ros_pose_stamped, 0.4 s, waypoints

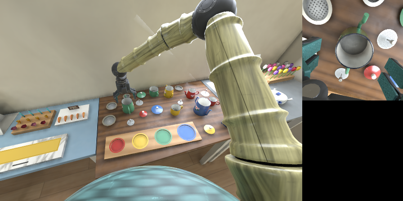R 716 159 923, 0 0 -100, 28 -96 0, 112. Base. Camera 132 -3 1490, 70 -2 -71, -3 -100 0
pose: {position: {x: 0.7161, y: 0.1591, z: 0.9233}, orientation: {x: 0.990, y: 0.142, z: 0.000, w: 0.000}}
gripper: {position: 0.1119}
base: {forward: 0.0000, left: 0.0000, turn_left: 0.000}

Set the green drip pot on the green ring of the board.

pose: {position: {x: 0.7162, y: 0.1591, z: 0.9195}, orientation: {x: 0.990, y: 0.142, z: 0.001, w: 0.000}}
